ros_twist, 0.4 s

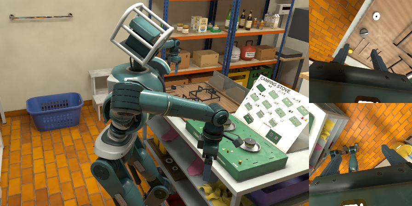R 389 -304 1036, 0 0 -100, 0 -100 0, 110. L 49 777 971, 0 0 -100, 88 -47 0, 60. Base. Camera 375 -1093 1662, -21 87 -45, 97 25 4

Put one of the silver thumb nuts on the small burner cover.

right_twist: {linear: {x: 0.000, y: 0.000, z: 0.000}, angular: {x: 0.00, y: 0.00, z: 0.00}}
right_gripper: {position: 0.110}
left_twist: {linear: {x: -0.036, y: 0.047, z: 0.001}, angular: {x: 0.00, y: 0.00, z: 0.00}}
left_gripper: {position: 0.060}
cmd_vel: {linear: {x: 0.000, y: 0.000}, angular: {z: 0.000}}
